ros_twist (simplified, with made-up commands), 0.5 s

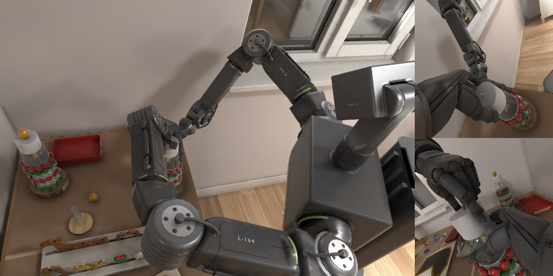R 489 -60 187, -24 91 -34, 97 26 0, 64, tips 12 -1 105, 18 75 105, 3 76 105, -10 77 102, -24 89 84. L 492 -64 242, 0 1 -100, 19 98 1, 36, tips 14 -6 105, 12 -72 105, 5 -37 55, -8 -34 50, -18 -33 44. Base. Camera 322 464 915, 7 -66 -74, -96 -26 14

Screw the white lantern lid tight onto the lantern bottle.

right_twist: {linear: {x: -0.001, y: -0.001, z: 0.000}, angular: {x: 0.00, y: 0.00, z: 0.00}}
right_gripper: {position: 0.049}
right_thumb: {thumb_x: 0.000, thumb_y: 0.000, thumb_z: 0.000}
right_index: {index_x: 0.000, index_y: 0.000, index_z: 0.000}
right_middle: {middle_x: 0.000, middle_y: 0.000, middle_z: 0.000}
right_ring: {ring_x: 0.000, ring_y: 0.000, ring_z: 0.000}
right_little: {little_x: 0.000, little_y: 0.000, little_z: 0.000}
left_twist: {linear: {x: -0.002, y: -0.002, z: 0.000}, angular: {x: -0.01, y: -0.01, z: -0.72}}
left_gripper: {position: 0.037}
left_thumb: {thumb_x: 0.001, thumb_y: 0.036, thumb_z: 0.002}
left_index: {index_x: -0.003, index_y: -0.038, index_z: 0.003}
left_middle: {middle_x: 0.000, middle_y: 0.000, middle_z: 0.003}
left_ring: {ring_x: 0.000, ring_y: 0.000, ring_z: 0.003}
left_little: {little_x: -0.001, little_y: 0.002, little_z: 0.003}
cmd_vel: {linear: {x: 0.000, y: 0.000}, angular: {z: 0.000}}
